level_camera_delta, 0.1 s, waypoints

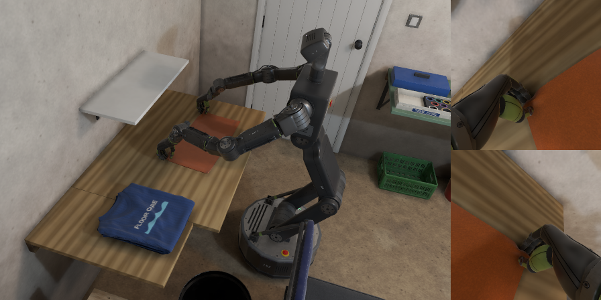R -42 1310 1881, 8 100 -3, -92 9 38, 12, tips 15 33 124, 21 60 126, 4 60 125, -12 59 122, -27 62 109. L -206 1310 1459, 11 99 -5, 92 -12 -37, 13, tips 16 -33 124, 21 -61 126, 4 -60 125, -13 -61 122, -27 -61 109. Base. Camera 1327, 5 65 76, 100 -7 0

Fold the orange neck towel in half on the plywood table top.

R505504498500500497495t500503500i500495500m500497500r500496500l500497500 L504504498499500500495t499497500i500504500m500503500r500503500l500504500 B500501499
